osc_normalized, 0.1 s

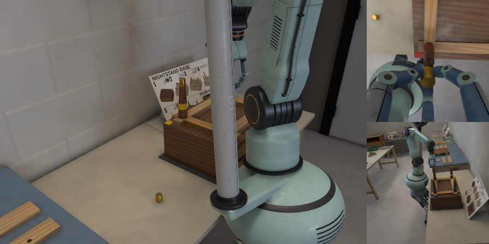R 202 -64 372, 0 1 -100, -19 -98 -1, 18, tips 0 -16 146, 14 8 146, -16 9 146. Base. Camera -530 626 752, 73 -50 -47, -57 -82 -1

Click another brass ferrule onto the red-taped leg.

[0.000, 0.000, 0.000, 0.000, 0.000, 0.000, 0.96, 0.000, -0.011, 0.006, 0.018, 0.007, 0.009, -0.015, 0.006, 0.009, 0.000, 0.000, 0.000]
